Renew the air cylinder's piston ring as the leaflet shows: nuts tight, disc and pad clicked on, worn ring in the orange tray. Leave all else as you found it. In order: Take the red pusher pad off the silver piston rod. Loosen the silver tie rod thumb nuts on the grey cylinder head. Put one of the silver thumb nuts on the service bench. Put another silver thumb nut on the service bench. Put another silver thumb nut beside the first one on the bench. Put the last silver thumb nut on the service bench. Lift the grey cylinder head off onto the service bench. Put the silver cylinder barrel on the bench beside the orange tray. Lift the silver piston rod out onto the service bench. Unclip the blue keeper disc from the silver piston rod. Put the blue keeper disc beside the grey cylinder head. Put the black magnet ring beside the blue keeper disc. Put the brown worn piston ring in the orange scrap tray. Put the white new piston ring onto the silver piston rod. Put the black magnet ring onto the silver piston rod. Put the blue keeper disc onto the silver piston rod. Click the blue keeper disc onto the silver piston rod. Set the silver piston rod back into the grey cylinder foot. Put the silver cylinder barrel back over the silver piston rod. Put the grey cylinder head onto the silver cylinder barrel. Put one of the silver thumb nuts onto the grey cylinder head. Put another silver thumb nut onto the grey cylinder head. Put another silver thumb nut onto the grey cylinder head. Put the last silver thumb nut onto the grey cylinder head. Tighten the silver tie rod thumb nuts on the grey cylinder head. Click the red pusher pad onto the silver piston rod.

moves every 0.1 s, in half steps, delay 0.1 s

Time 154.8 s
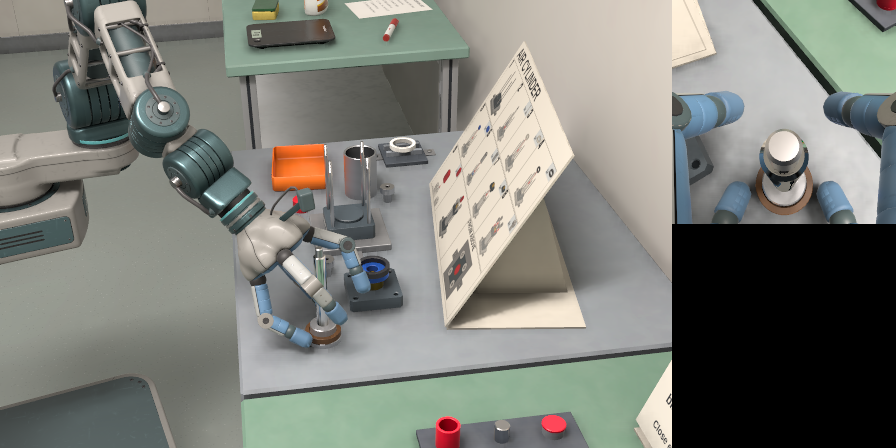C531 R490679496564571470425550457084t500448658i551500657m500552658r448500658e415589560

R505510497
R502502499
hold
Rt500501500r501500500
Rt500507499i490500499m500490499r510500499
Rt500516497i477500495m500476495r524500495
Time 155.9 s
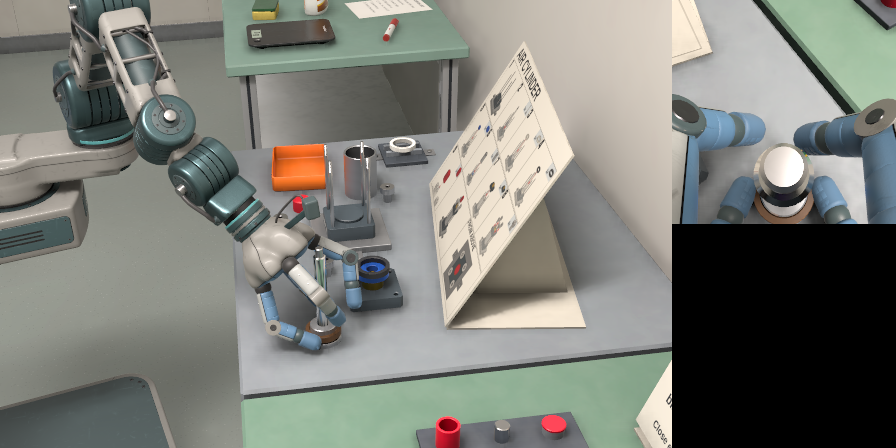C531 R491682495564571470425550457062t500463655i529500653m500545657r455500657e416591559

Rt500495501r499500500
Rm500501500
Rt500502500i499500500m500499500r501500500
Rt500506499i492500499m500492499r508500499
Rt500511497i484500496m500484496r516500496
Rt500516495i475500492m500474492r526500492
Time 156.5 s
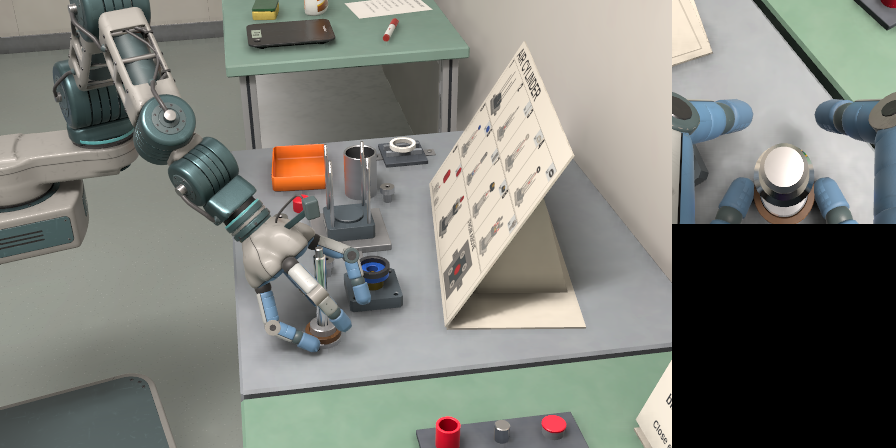C531 R491682495564571470425550457069t500458657i542500657m500545658r455500658e416591559

Rt500498501i504500501m500498500r502500500
Ri511500503m500498500
Rr502500501
hold
Rm500496500r505500500
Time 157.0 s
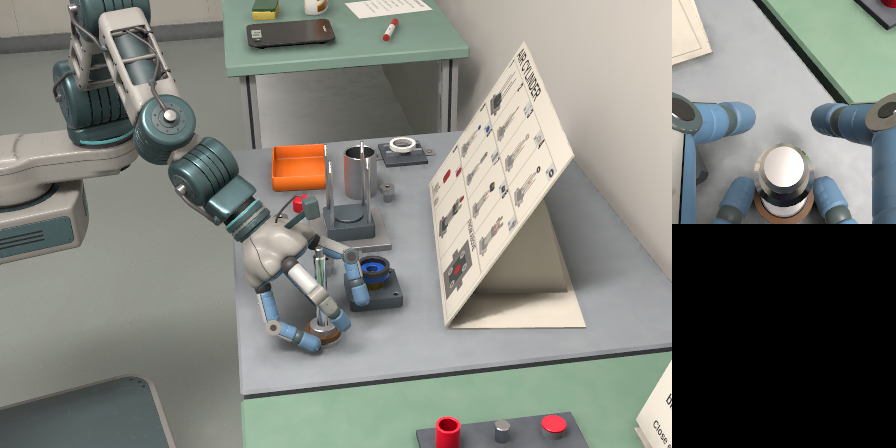C531 R491682495564571470425550457068t500458658i541500657m500545658r454500658e416591559

Rm500495500
R500488500r506500499
R500464500m500494499
R500434500m500494499r507500498
R500408500m500493499
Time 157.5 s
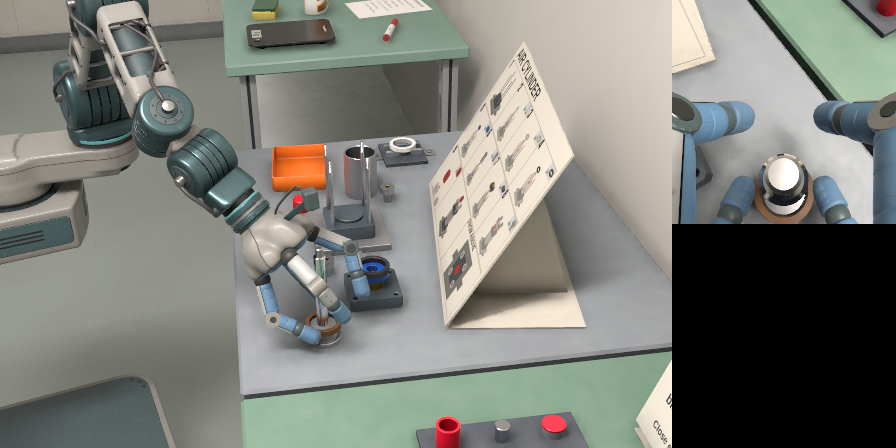C531 R491677495564571470425550457068t500458658i542500657m500545658r455500658e415589560

R500394500r507500498
R500390500m500492498r507500498
R500398500
R500412500r508500498
R498436510500498500500m500492498
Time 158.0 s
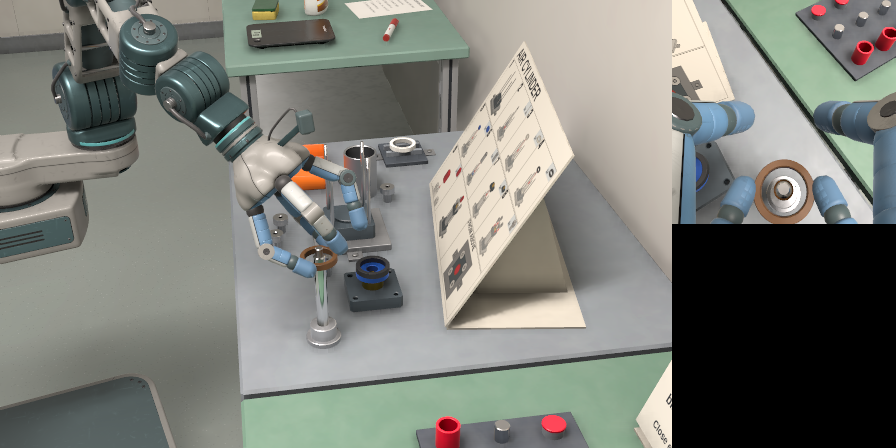C531 R491650495564571470425550457067t500458658i542500657m500544658r456500658e410581568

R493464528499494503500m500491498
R486486553499490503500r509500498
R479494581500488504500
R475496601501486506500m500490497r510500498
R474498606501486506500
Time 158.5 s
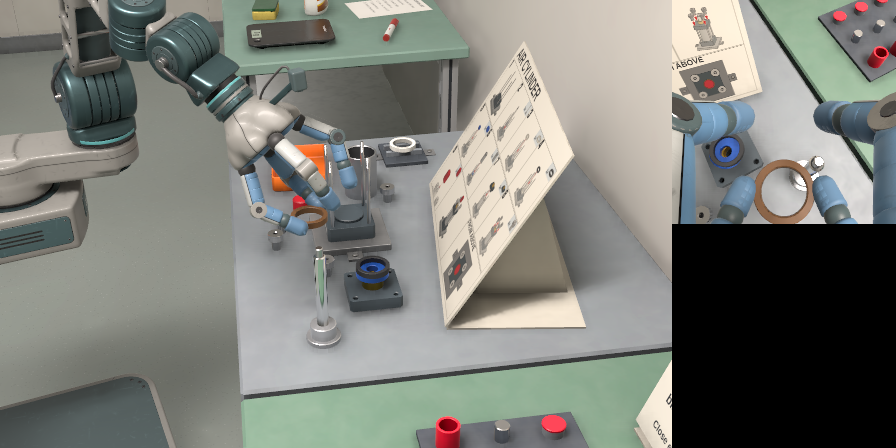C531 R488643509564572474427548451067t500458658i542500657m500544658r456500658e405577577

R473500604501486506500
R473502604503486505500r511500498
R474502608503484505500m500490498
R477504609501484506500
R481508607501484506500m500489498r512500497
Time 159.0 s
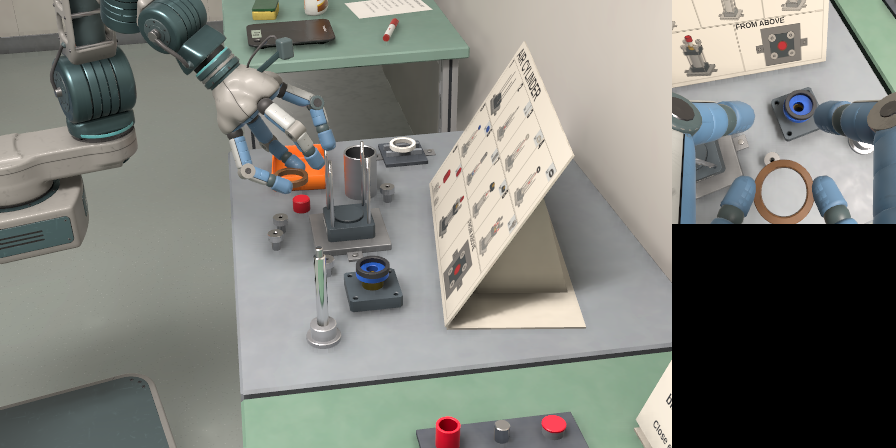C531 R481643537564575483432545442067t500458658i542500657m500544657r456500658e396573597

R485510607503484505500
R488512608502484504500
R492514608502486504500m500488497r512500497
R497518608500486504500
R500520606500484504500r512500497
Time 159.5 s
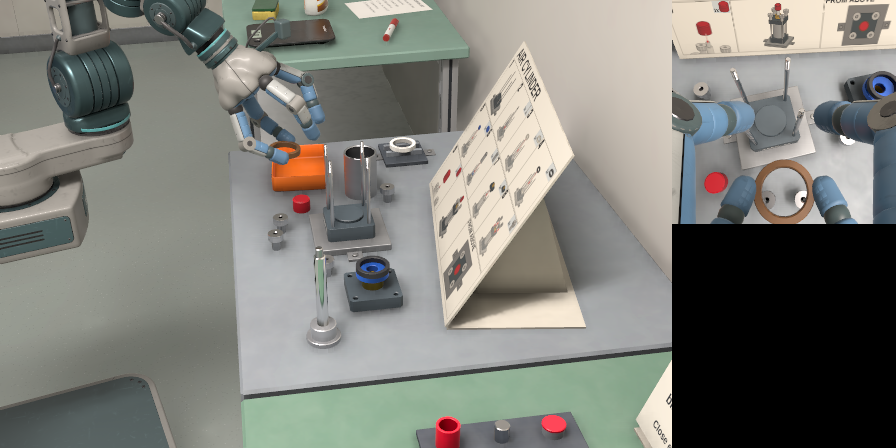C531 R478646566563577492439543434067t500458658i542500657m500544658r456500658e387572613

R505522607502484504500m500487497r513500497
R508524607501484502500
R509528607501484502500
R513528605501484502500m500486497
R514532602503484501500
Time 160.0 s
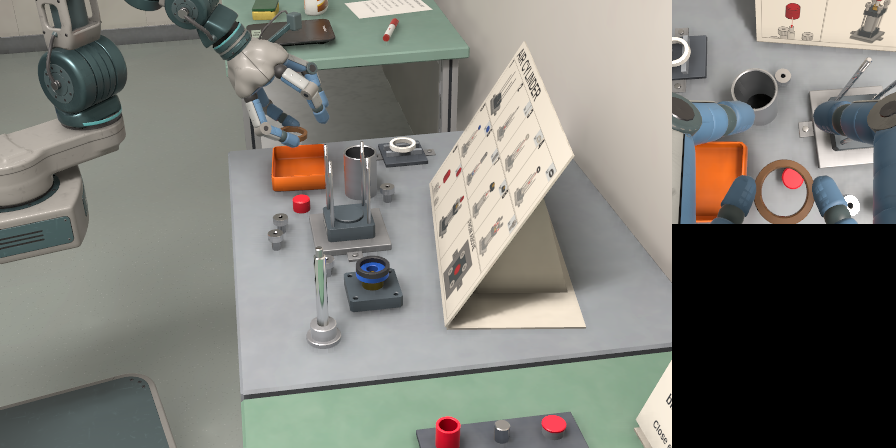C531 R480653595562579502448542426067t500458658i542500657m500544658r456500658e380572620

R514538602503484501500r514500497
R512544599502484499500
R511552592502482499500
R508554572500484500500m500485496
R505550542500488500500r515500496
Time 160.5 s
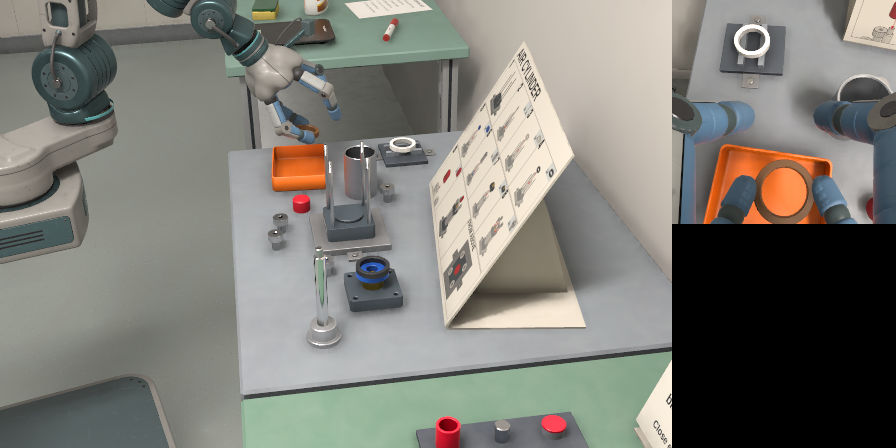C531 R484664621560579512460543419067t500458658i542500657m500544658r456500658e385572621

R502536517502492499500
R499518503
hold
Rm500484496
hold
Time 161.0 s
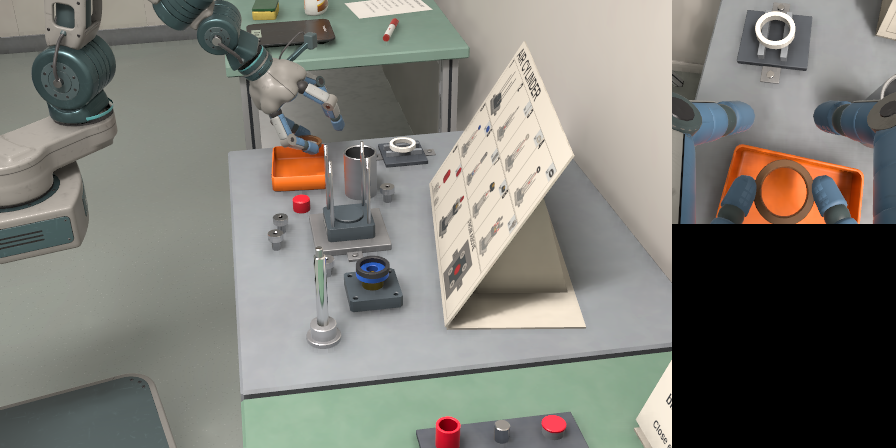C531 R484671624560579515464544418067t500458658i542500657m500544658r456500658e390573620

R502502499r516500496
R499516498
R499532498e521508501
R499540498m500483496
R498540501
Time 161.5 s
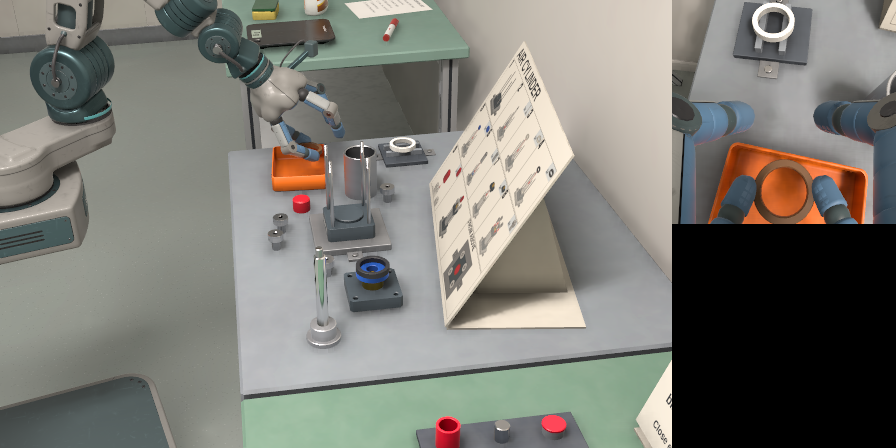C531 R484675624559579515464544418067t500458658i542500657m500544658r456500658e393574620

R499532498r517500496
R499522498t500497500i503500500m500486496r514500496
R498512501m500487496r513500496
Rt500497500
Rm500488496r513500496
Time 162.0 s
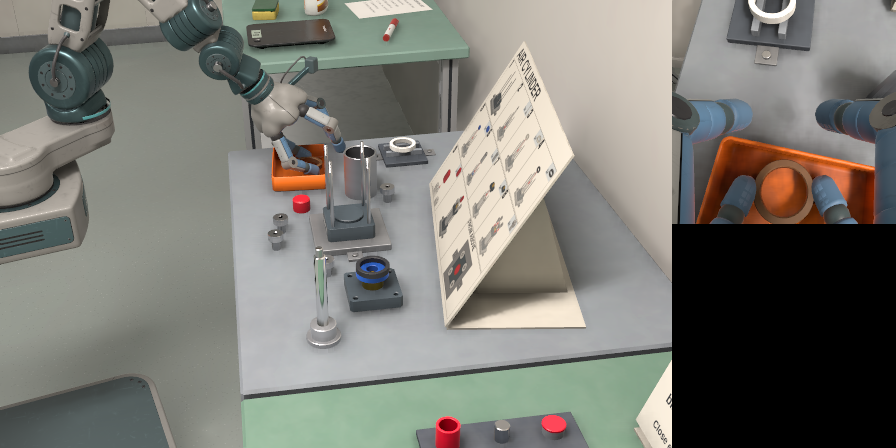C531 R484681624560579515464544418069t500455658i545500657m500543658r456500658e398576619

Rt500497500i503500500m500490497r510500497
R502498499m500491497r509500497
Rm500492497r508500497
Rr508500497
Rt500498500i503500500m500495498r505500498
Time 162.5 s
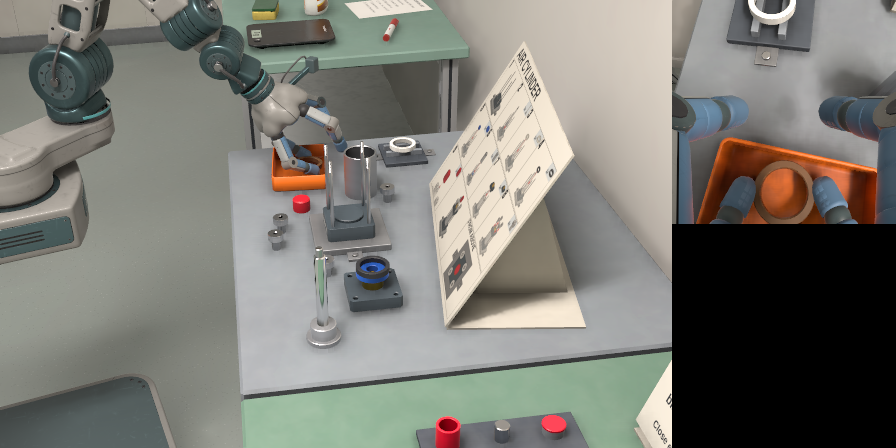C531 R484681624560579515464544418073t500452658i547500657m500544657r456500657e398576619

Rm500496499r504500499
R503498501t500496500i505500500m500500499r501500499
Rm500501500r499500500
R503498501t500497500m500502500r498500500
Rm500503500r497500500
Rm500503501r497500501
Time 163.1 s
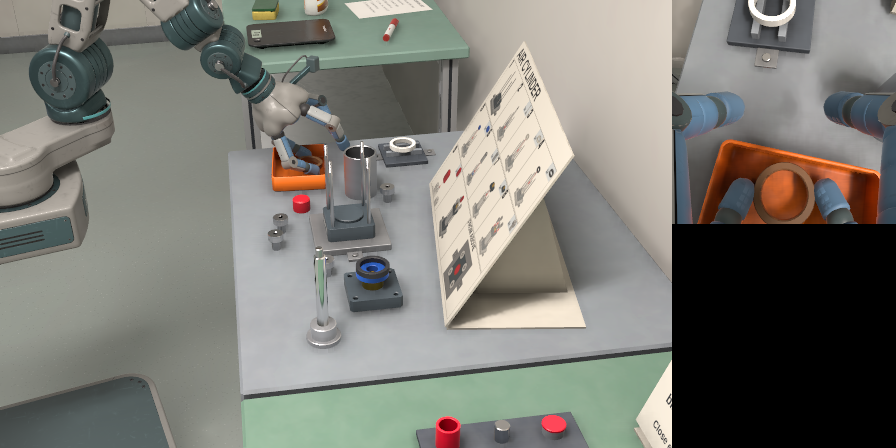C531 R484681624560579515464544418079t500448658i552500657m500546656r454500656e398576619

Rm500504501r496500501
Rm500504501r496500501
hold
R500488500r498500500
R500466500
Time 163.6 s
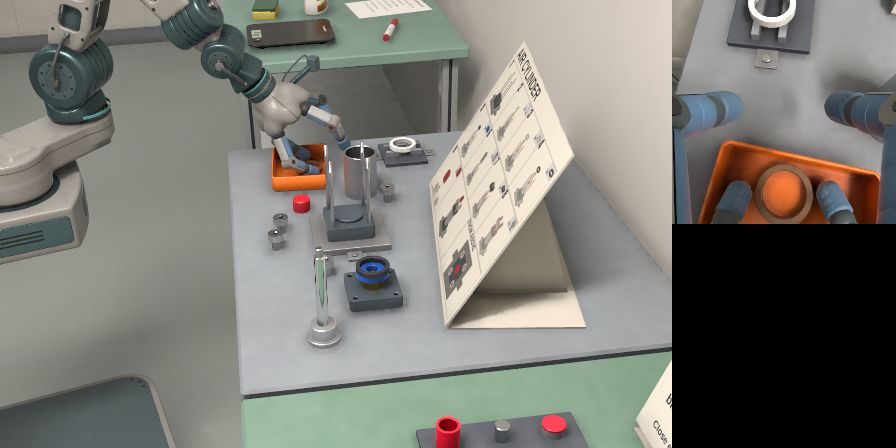C531 R484681624560579515464544418084t500448658i552500657m500551657r449500657e398576619

R500446500m500501500r499500500
R500436500500502500500
R511444504499504498500
R530464512500504496500
R556482520502504495500i499500500
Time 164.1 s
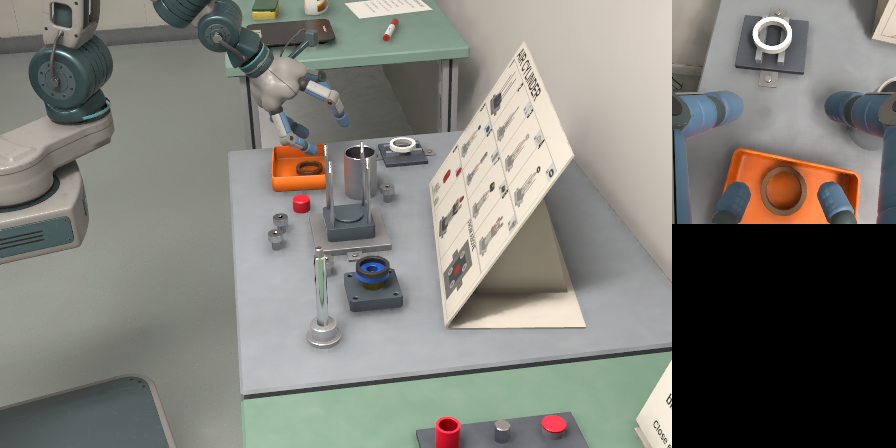C531 R485668624561578514463544418085t500448658i552500657m500552657r448500657e389573621

R581494525502506495500
R595502532501508493500
R599508534500508491500
R597514535502508490500t500501500m500499500
R594520534502508490500
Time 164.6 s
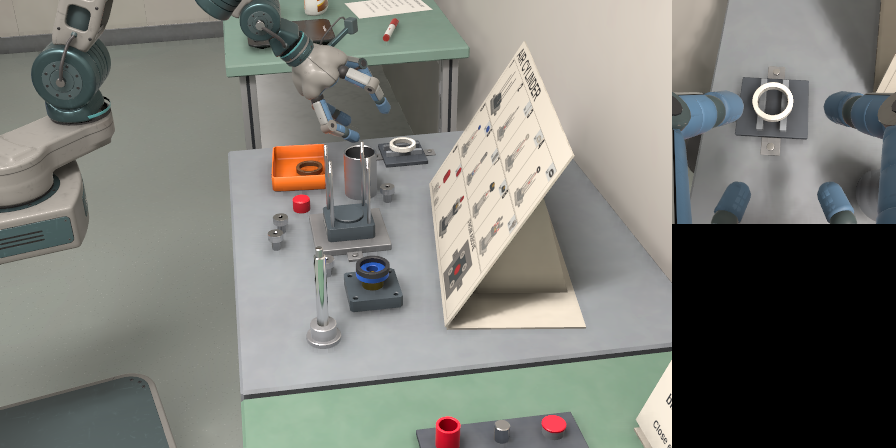C531 R506667631565575511460546421085t500448658i552500657m500552657r448500657e404578623

R579528526502508490500
R550534516501506493500
R523528507
R508514503501502497500
hold
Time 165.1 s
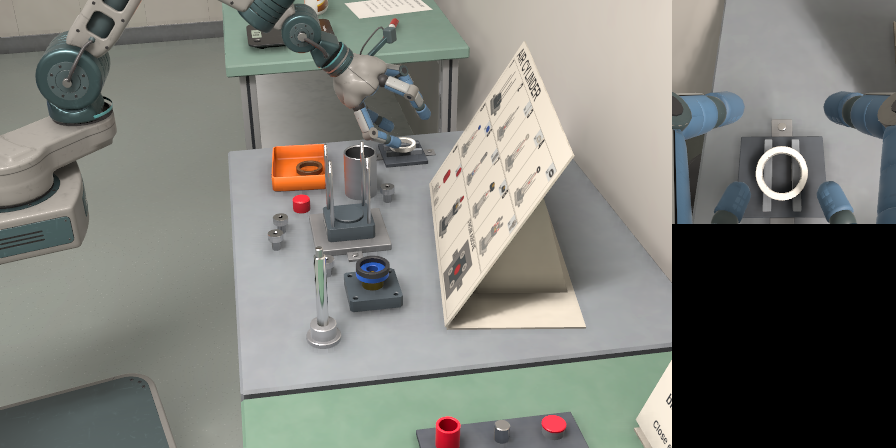C531 R523673637569571508458549424084t500448658i552500657m500552657r448500657e419586626

R499500498
hold
hold
hold
R511512504
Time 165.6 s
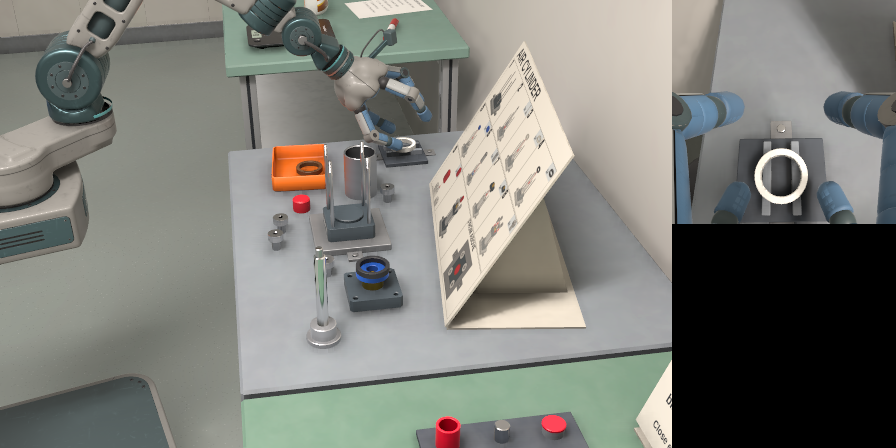C531 R523674636570571508458550424084t500448658i552500657m500552657r448500657e419586626

R521526506
R521530506
R512520503
R504510500
hold
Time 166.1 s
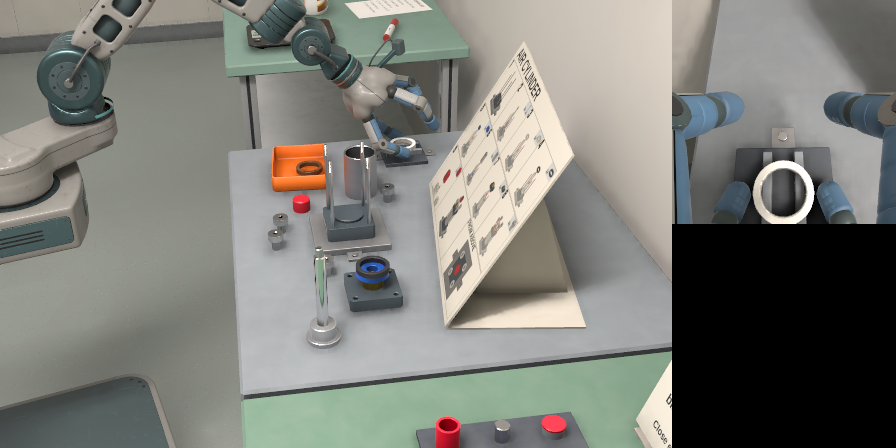C531 R527679637570571508458550424084t500448658i552500657m500552657r448500657e424590627

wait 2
Rt500507499i490500499m500490499r510500499
Rt500503500i497500500m500497500r503500500
Rt500510498i486500497m500486497r515500497
Rt500511497i484500496m500484496r516500496
Rt500512497i482500495m500481495r519500495
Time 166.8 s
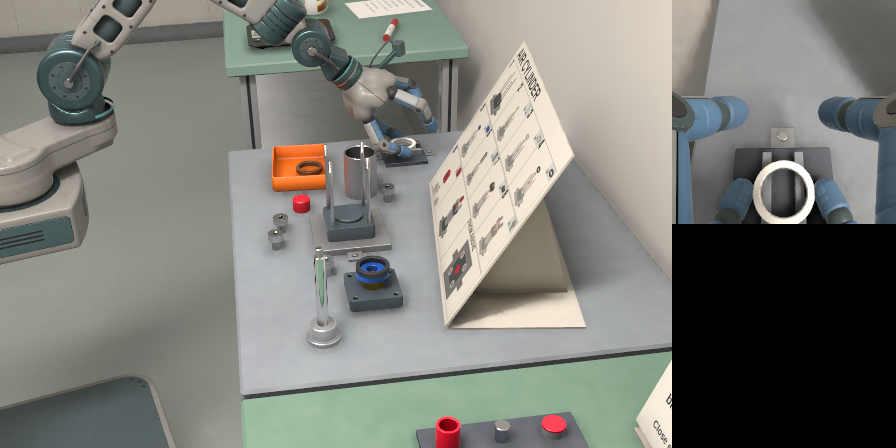C531 R527679637570571508458550424074t500453657i546500657m500546657r453500657e424590627

Rt500504500i493500499m500488498r511500498
Rt500494503i510500504m500500502r500500502
Rt500495503i508500504m500501501r499500501
Rt500496502i509500503m500498501r503500501
Rm500496500r505500500
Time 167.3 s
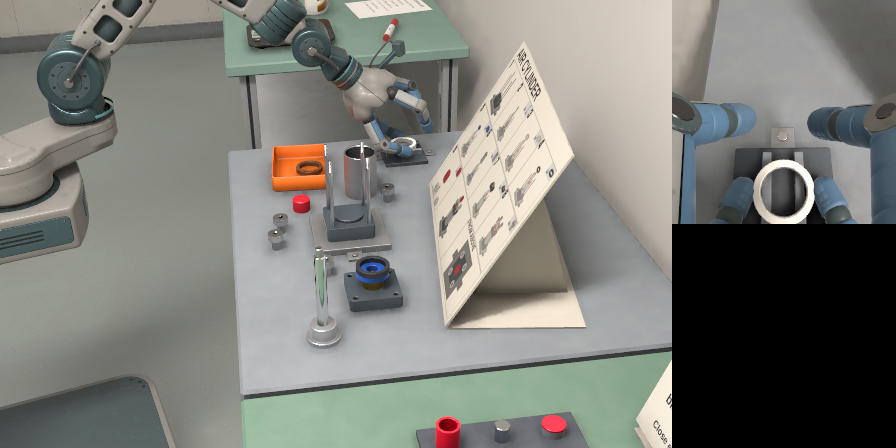C531 R527679637570571508458550424068t500458657i539500656m500546658r454500658e424590627

hold
Rm500495500r506500500
Rm500494499
Rr506500499
Rm500493498
R500486500r507500498
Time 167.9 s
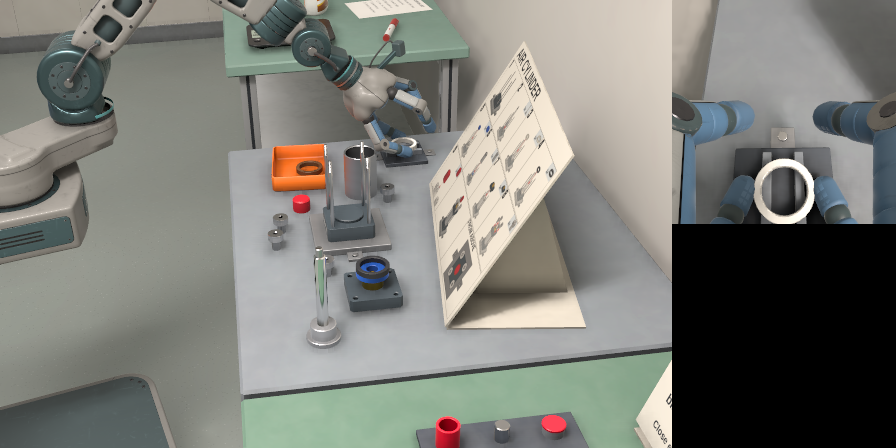C531 R527679637570571508458550424068t500458658i542500657m500545658r455500659e424590627

R500464500m500493498
R500440500500502500500m500493498r508500498
R499420498500506500500m500492498r508500498
R498416483499508503500
R497426453499510503500m500491498r509500498
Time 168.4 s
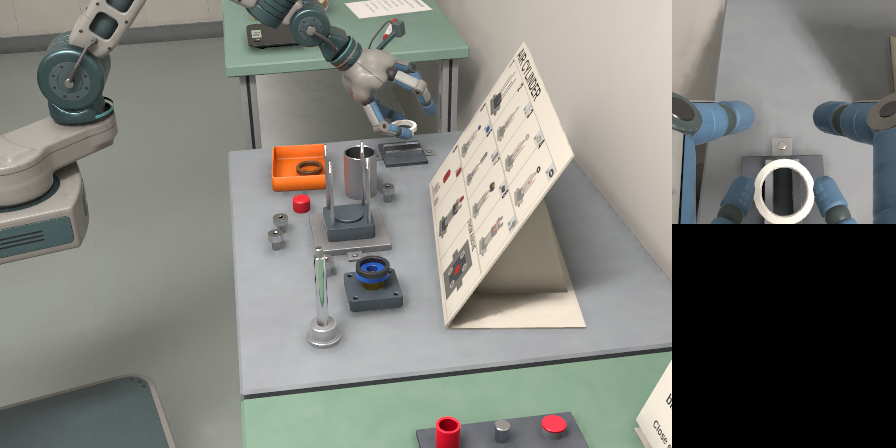C531 R527668637570571507457550425068t500458658i542500657m500545658r456500658e419586627

R496442422501512502500
R495456407501512502500
R494464401499512503500m500490498r509500497
R492472397499510503500r510500497
R492476395501510502500
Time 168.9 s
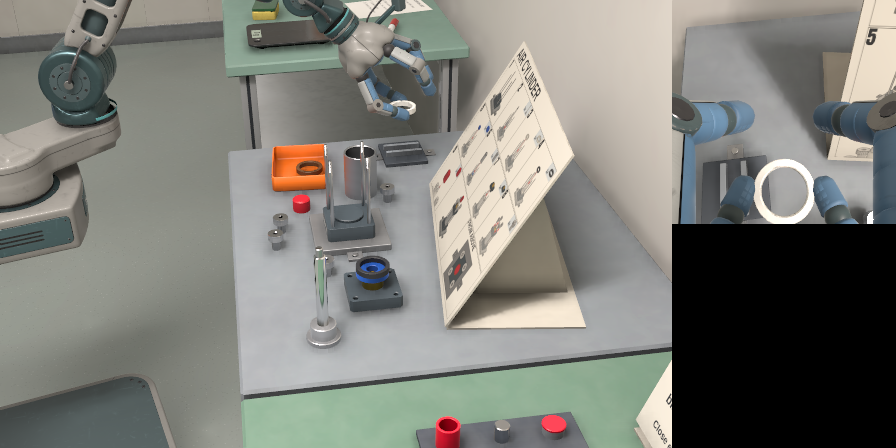C531 R526653618569572500449549430068t500458658i542500657m500545658r456500658e413580620

R493478394500510500500m500489498
R492480397500510500500r510500498
R492480397500510500500
R490480396500510500500m500488497r511500497
R487482395501510502500
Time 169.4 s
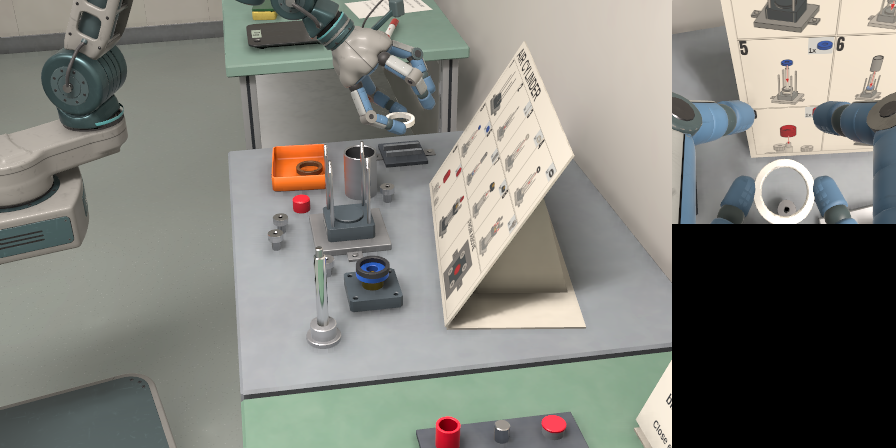C531 R523647590569572493442549435068t500458658i542500657m500544658r456500657e411578610

R483484395500510500500m500487497
R480486394500510500500
R476490396500510500500r512500498e500504469
R475490397500510500500m500487497e500504467
R469494399500510500500
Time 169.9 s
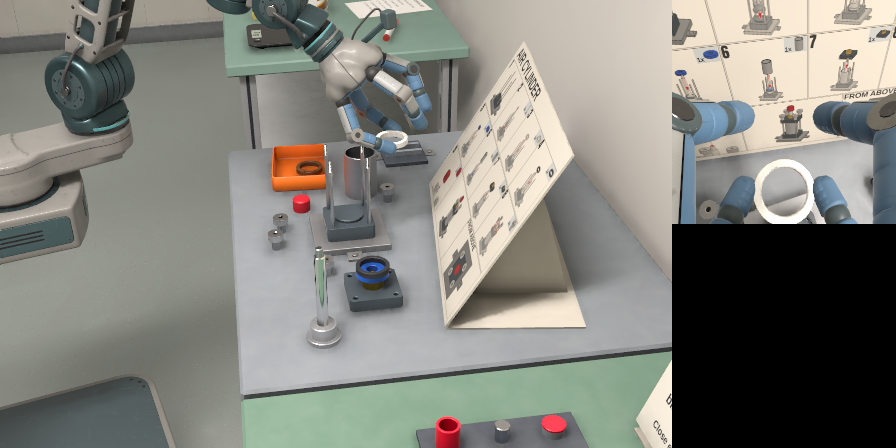C531 R518643562568572487436549440067t500458658i542500657m500544658r456500657e411577600

R466494397500512500500m500486496
R465496399500512500500m500486497r513500497
R462496403499510498500
R458500400499510498500m500486497r514500497
R457500401500510500500
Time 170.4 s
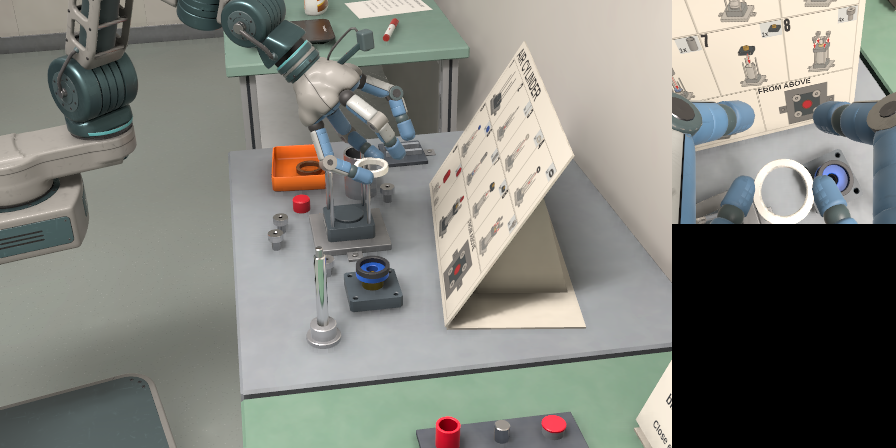C531 R509642535566572480431549447067t500458658i542500657m500543658r456500658e410577590

R457500403500510500500r514500496
R457502403499510498500r515500496
R457502403499510498500m500485496
R458504405499510498500
R464506417499510498500r515500496
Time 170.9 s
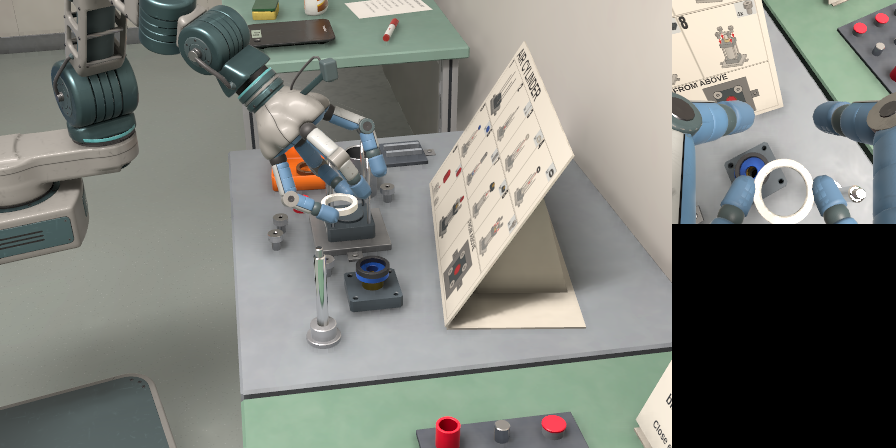C531 R497642509565571474427549453067t500458658i542500657m500543658r456500658e409578578

R475508439499508498500
R486508467r516500496
R494506487
Rm500484496
hold
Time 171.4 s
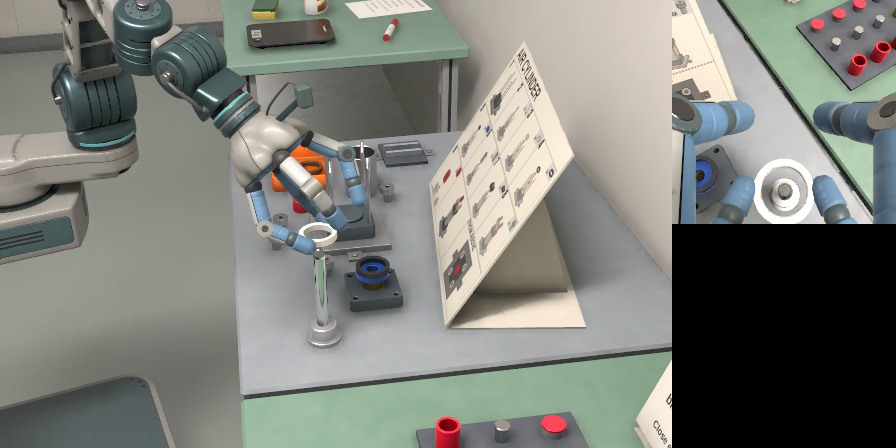C531 R491644495564571470425550457067t500458658i542500657m500543658r456500658e409580570

Rr517500496
R499502498r517500495
R501520497
R501546497r517500495
R502574499m500483495r517500495
R502592499
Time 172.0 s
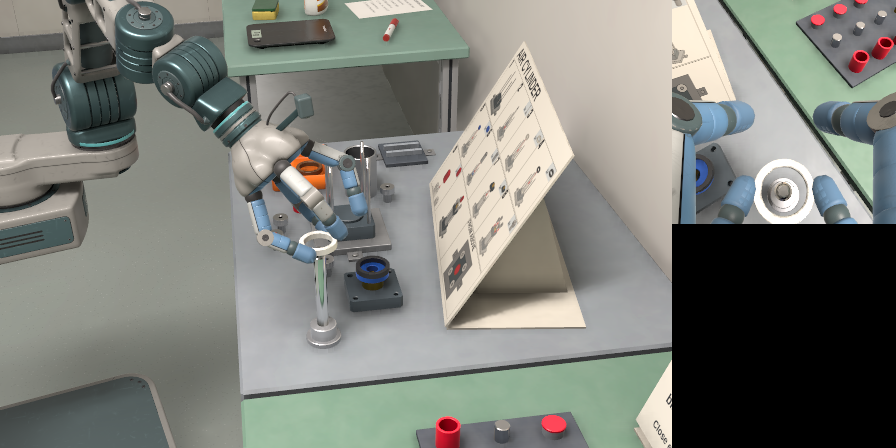C531 R491649495564571470425550457067t500458658i542500657m500544658r457500658e409581569

R500598500
R498594501r518500495
R498574501
R500550500m500482495
R500524500
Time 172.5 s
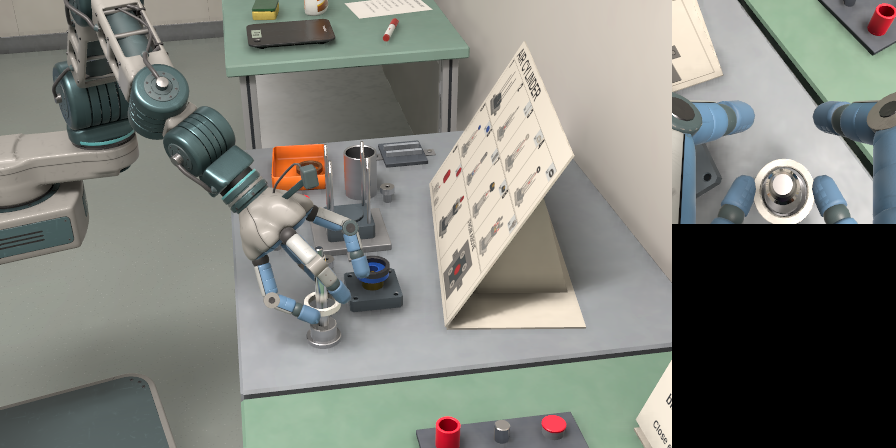C531 R491672495564571470425550457067t500458658i542500657m500543658r457500658e414587562

hold
R498500501
hold
Rr519500495
hold
R501502502
R501508502m500481494
